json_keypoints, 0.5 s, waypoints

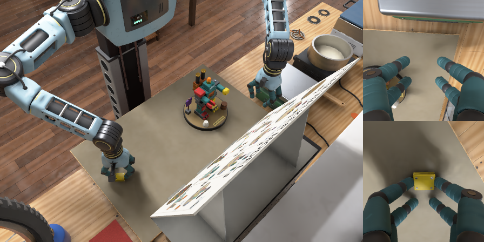R 404 -373 891, 0 0 -100, -64 -76 0, 28, tips 19 -21 132, 19 23 132, -19 17 130, -19 -17 130. L 553 169 986, 0 0 -100, 100 5 0, 40, tips 19 28 131, 19 -28 131, -19 -28 131, -19 28 131. Base. Camera 853 -526 1796, -42 40 -81, 67 74 2
{"right": {"points": [404.2, -373.0, 1011.4, 419.8, -354.4, 891.5, 389.1, -390.8, 891.3], "thumb": [18.7, -20.8, 131.6], "index": [18.6, 23.0, 131.6], "middle": [-18.6, 16.7, 130.2], "ring": [-18.6, -16.6, 130.3]}, "left": {"points": [553.2, 169.0, 1106.3, 583.6, 170.3, 986.4, 523.3, 167.5, 986.2], "thumb": [18.7, 28.1, 130.9], "index": [18.6, -28.4, 131.2], "middle": [-18.6, -28.0, 130.6], "ring": [-18.6, 28.2, 131.3]}, "base": [0.0, 0.0, 0.000]}

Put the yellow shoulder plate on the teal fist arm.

{"right": {"points": [404.1, -372.3, 1026.2, 414.0, -360.2, 906.2, 394.4, -383.3, 906.1], "thumb": [18.7, 6.3, 117.9], "index": [18.6, -18.2, 107.6], "middle": [-18.6, -16.0, 110.8], "ring": [-18.6, 16.1, 110.8]}, "left": {"points": [553.1, 168.6, 1105.5, 583.5, 169.9, 985.6, 523.1, 167.1, 985.5], "index": [18.6, -28.2, 131.3], "middle": [-18.6, -28.3, 130.7], "ring": [-18.6, 27.3, 130.7]}, "base": [-0.1, -0.1, 0.000]}
